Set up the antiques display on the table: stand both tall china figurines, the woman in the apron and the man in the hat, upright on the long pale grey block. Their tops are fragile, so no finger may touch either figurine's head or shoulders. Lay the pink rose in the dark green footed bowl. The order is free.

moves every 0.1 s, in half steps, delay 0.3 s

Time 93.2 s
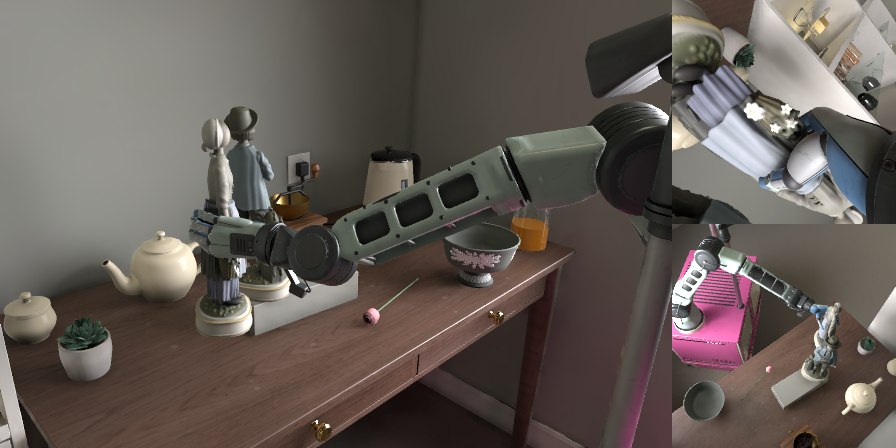C521 R457585462460500591409500460057t515506605i518581607m504570606r489573602l477574592e592540414

R604492525500500500500i499481501r500502500
R599496537
R592496556500500500500i499481501r500498500
R576494566i499481501r500495499
R558494584502498499500
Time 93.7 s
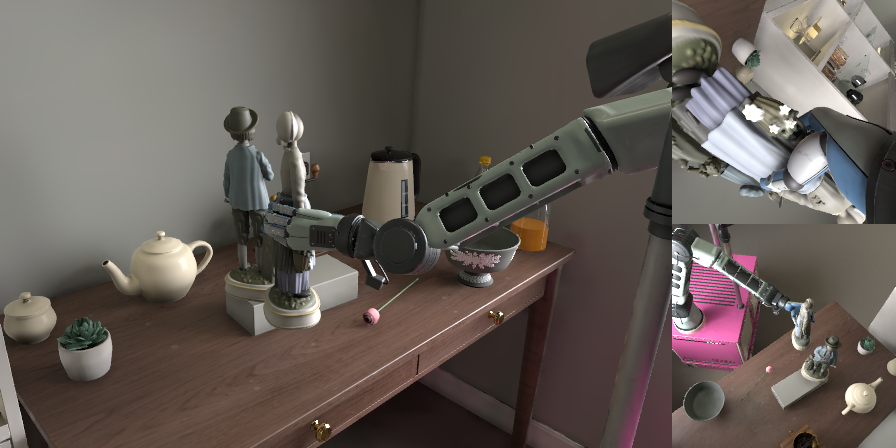C521 R486583466458501591409500458056t513506605i518581607m504570606r490572602l477574592e616527417

R538494593t501542488i499481501r500499500
R512492598500496500500i499481501r500502500
R496492599
R485492595500496500500i498481501r500497500
R476490594500496500500r500494500
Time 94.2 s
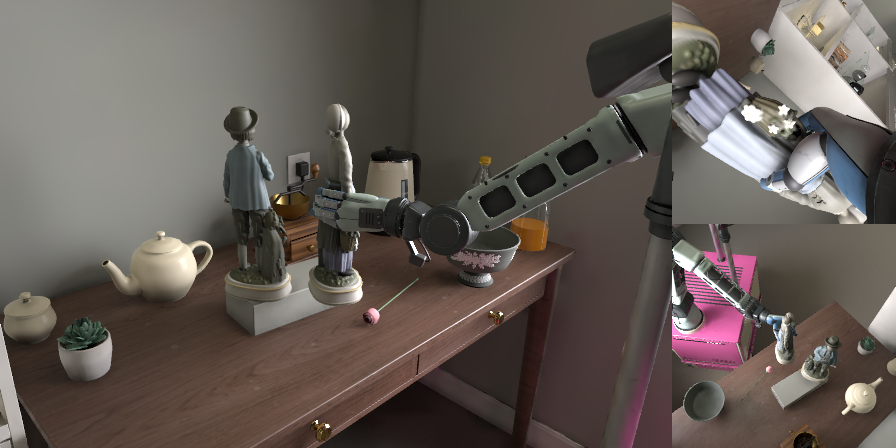C521 R502582487456500590410500456056t513506605i518581607m504570606r490571602l477574592e629523423

R474490594500496500500t502542488i499482501r500496500e454520535
R475494590500496500500i499482501r500501500
R480506578502496499500
R484520562
R489530536i499482501r500496500
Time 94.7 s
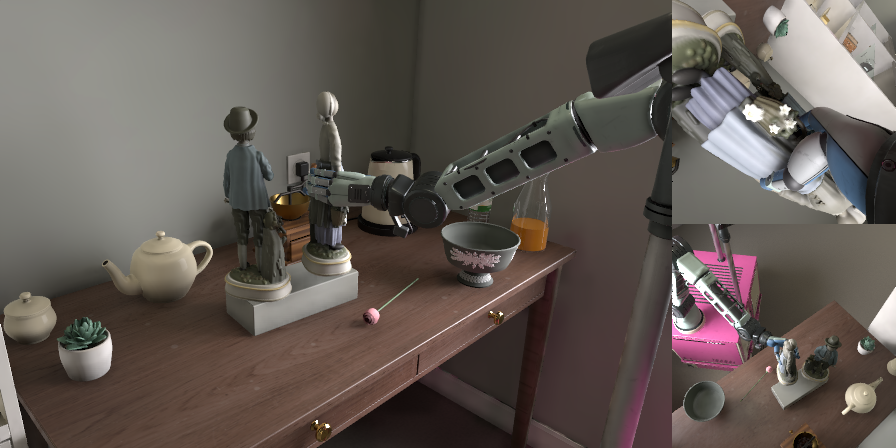C521 R497581514453501588412500453057t513506605i518581607m504570606r490571602l477574592e619527432

R497532511
R502518499i499482501r500498500
Ri499482501r500502500
R501496498
Rt500543488i499482501r500499500
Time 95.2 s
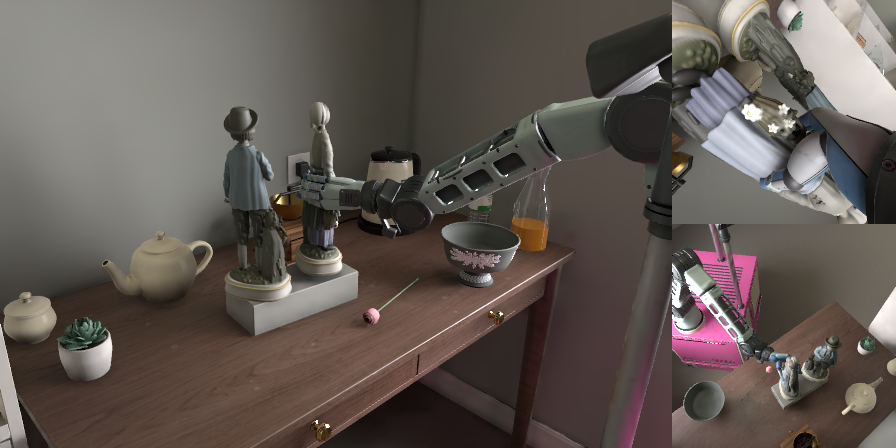C521 R493589526451501587413500451057t514506605i518581607m504570606r489570602l477574592e610532441

Ri498482501r500495499
hold
R501494496i499482501r501500500
Ri499482501r500503500
hold
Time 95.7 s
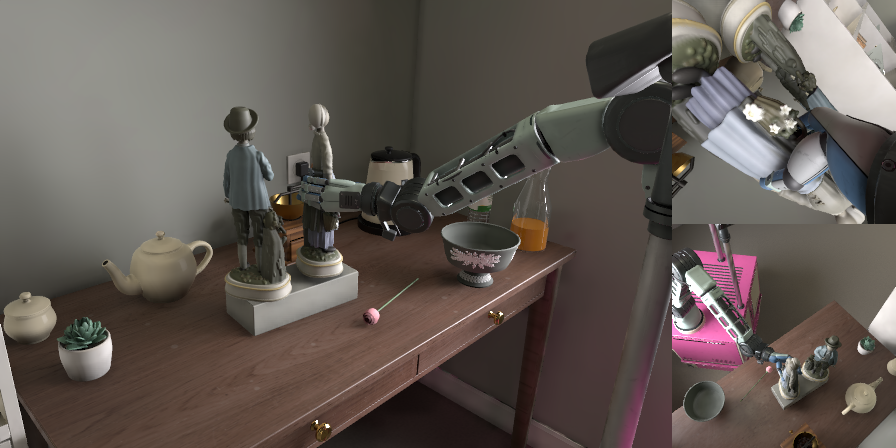C521 R493589526452500587413500452057t514506605i518581607m504570606r489570602l477574592e610532441

Ri499482501r500497500
Ri499482501r500494500
R501496498500498500500
R501498498502498501500i499482501r500501500
R501502498506500500500i499482501r500503500
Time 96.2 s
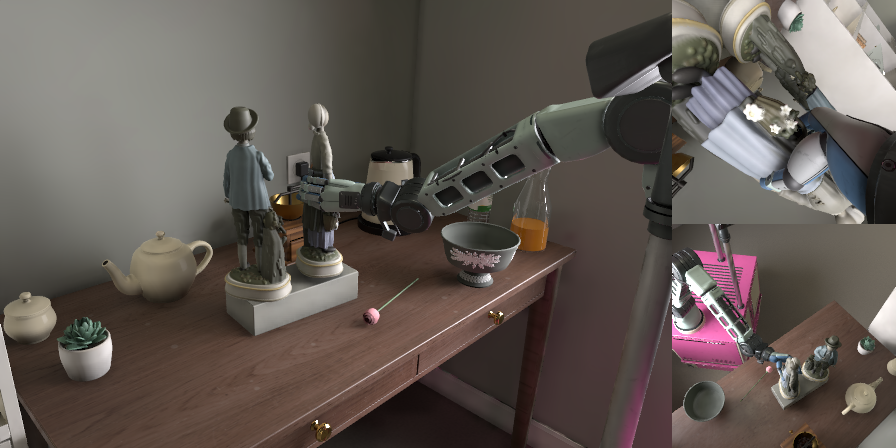C521 R493589525452500587413500452057t513506605i518581607m504570606r489571602l477574592e610532441

R501506496506500500500i499482501r500501500
R503508497i499482501r500496500
R504506499i499482501r500494500
R502506499r500497500
R501506498r500501500
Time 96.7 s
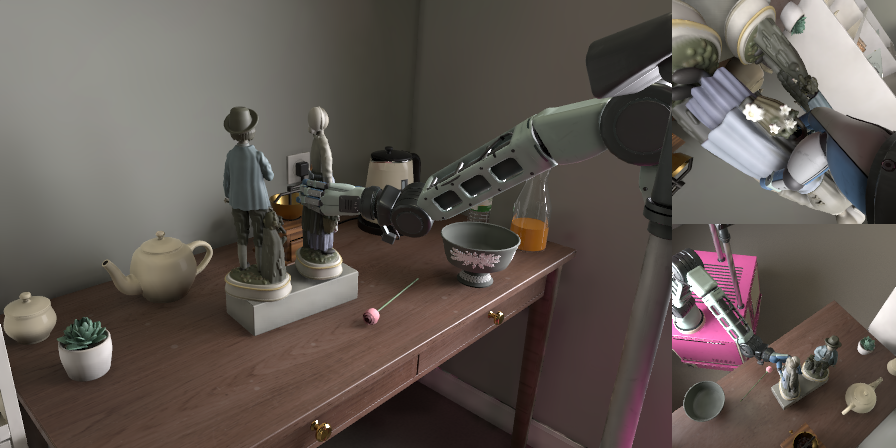C521 R493591525451498587413502451057t513506605i518581607m504570606r489572602l477574592e609533441

R501508498
R501510498r501499500
R501494498i500483501r501496500
R501494498
hold
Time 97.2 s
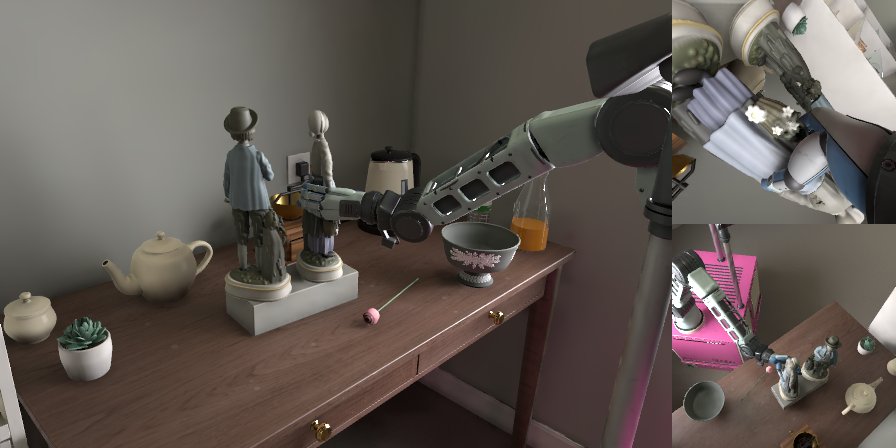C521 R493593525451497587413501451057t511506605i516581607m503570606r489572602l477574592e607533442

Ri500483501r500499500
hold
hold
R501496498
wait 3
Rt502539491i500488502m500489498r500498500
Rt500518498i500493501m500495499r500499500
R501498498500500500500t500499500i500501500m500501500r500501500
Rt500498500i500502500m500501500r500502500l500502499
Rt500498500i500503499m500503500r500503500l500503499
Rt500498500i500505499m500504500r500504500l500505498
Rt500488499i500513494m500512500r500511500l500508497
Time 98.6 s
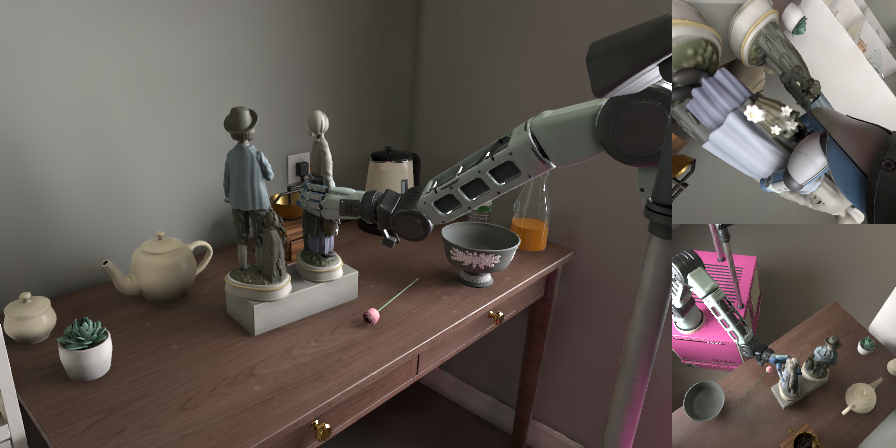C521 R493592525451498587413501451060t513504605i517582607m504571606r490572603l477574592e608533442

Rt500482497i500524486m500519499r500518498l499514493
Rt500485496i500519488m500516497r500516498
Rt500493497i500509494l500507496
Rt500499499i500499501r500503499l500503498
Rt502501500i500495504m500501500
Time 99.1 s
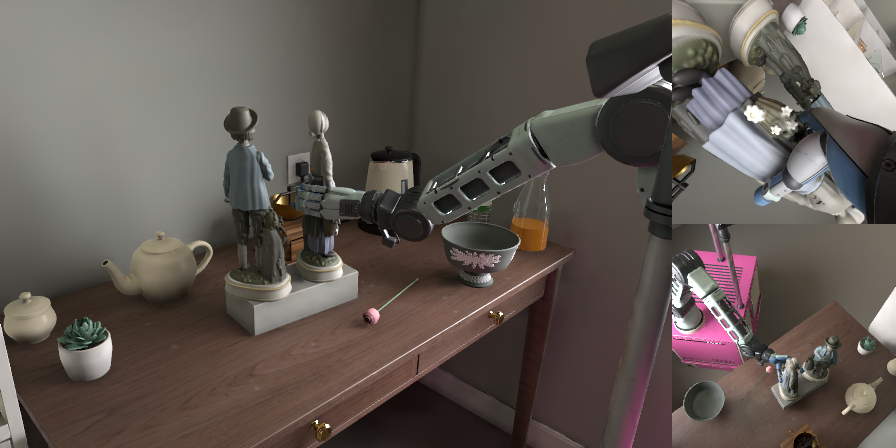C521 R493592525451498587413501451081t513489603i517600598m503588606r490588602l476586587e608533442

R503498495502500499500i500494504l500501499
R510498483i501493504
R520498466t499500500i501493504
R529500448t498500500i500495504
R535500437l500501499
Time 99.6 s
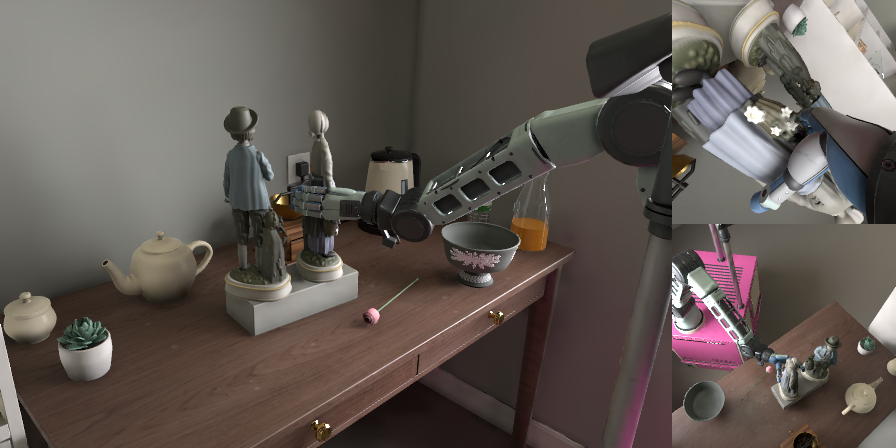C521 R494593525451497587413502451081t514486601i517599598m503593603r490593600l477590584e608533441

R539502431496502499500i500498501
R544506426489502499500
R542514435477504498500l499501499
R536524449460510498500
R531532462449514497500
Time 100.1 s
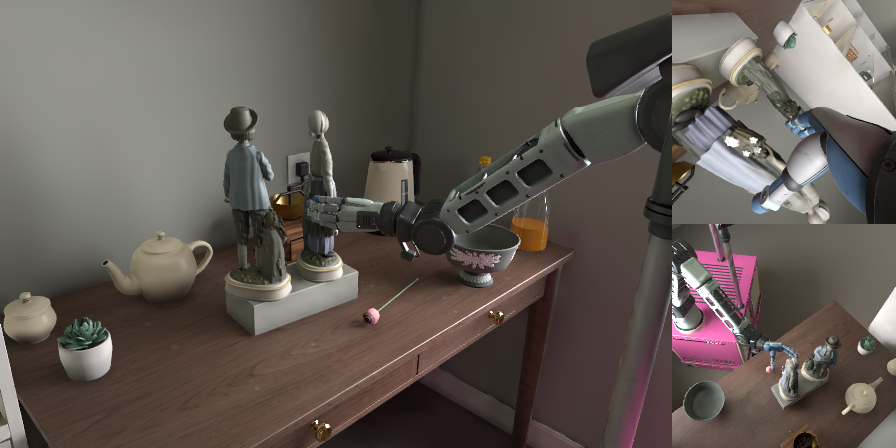C521 R502594509452500588413501452081t513486601i518593603m503593604r490593600l477588586e616528435

R528536474448514498500
R526538482449516497500
R526540489449520495500l500503498
R523538494451522495500
R518532497451522497500
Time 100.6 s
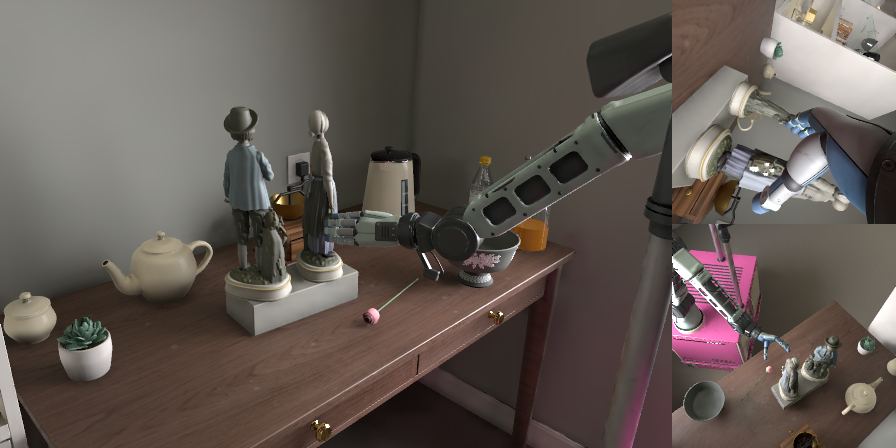C521 R512603498461535585408485464081t513486601i518593602m503593604r490593600l477586586e627524429

R515528500451524497500
R512522505452524499500l499502499
R508520506452526499500
R508516506454526500500
R505516505454524500500l499503498
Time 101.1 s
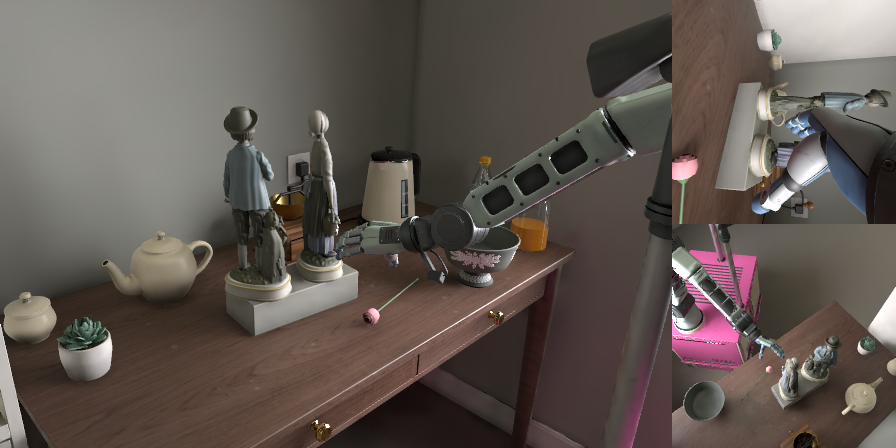C521 R517614497479572566403478494081t513486601i518593602m503593604r490593600l478587586e628523429

R506516509452526501500
R505514509452528501500
R505512509454526500500l500502498
R503514510452526501500
R505514509455526502500
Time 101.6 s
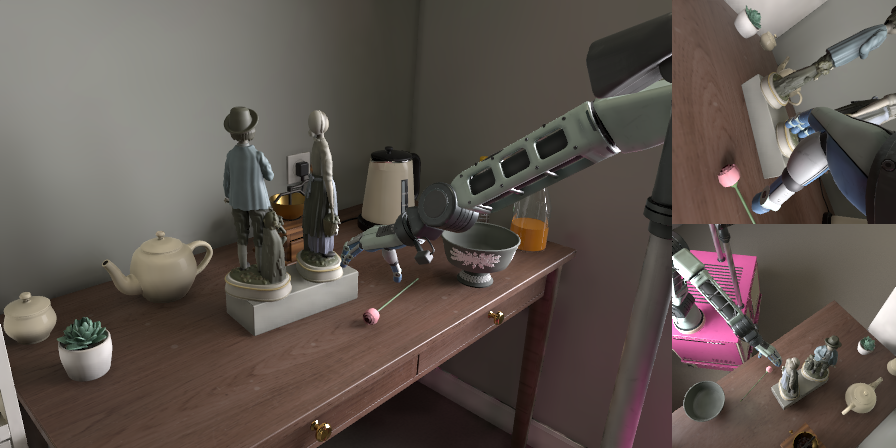C521 R519620498491595531406482527081t513486601i518593602m503593604r490593600l476590584e624525429

R504512507461524502500l499503498
R504508505469518502500
R503506503482510501500
R502500501494504500500l500500499
hold
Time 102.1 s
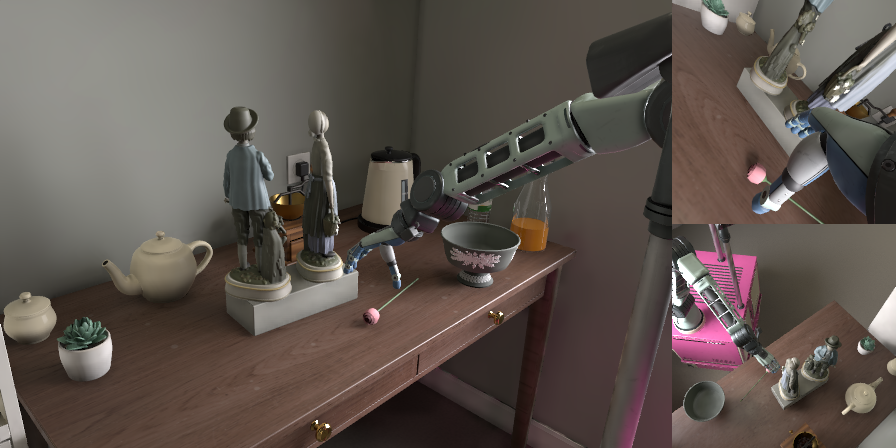C521 R520624499492599493415497553081t513486601i518593602m503593604r490593600l477591584e618527431

hold
Rl499502498
Rl499503498
hold
R500500500
Rl500501499
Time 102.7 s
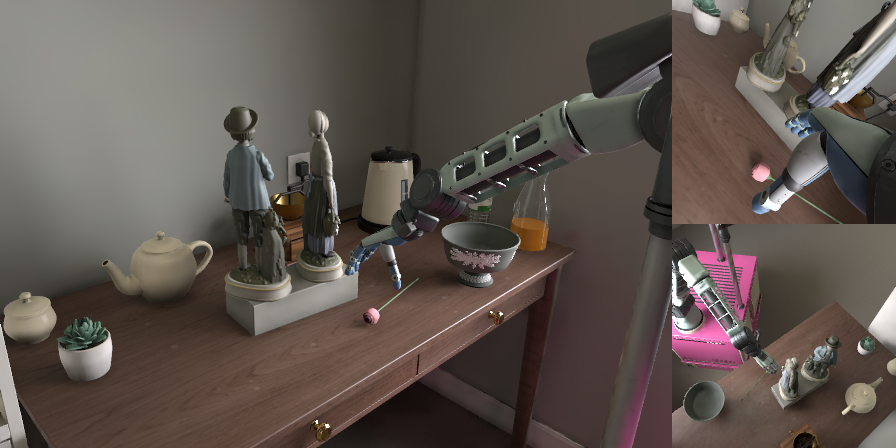C521 R521625500492599488417500556081t513486601i518593602m503593604r490593600l477590584e616528432

hold
hold
R502514501t500505503i500494503m500494502r500494502l500493504
R505532503t500511503i500488503m500488502r500488502l500489506
R505548505t500511502i500488502m500488501l500490505
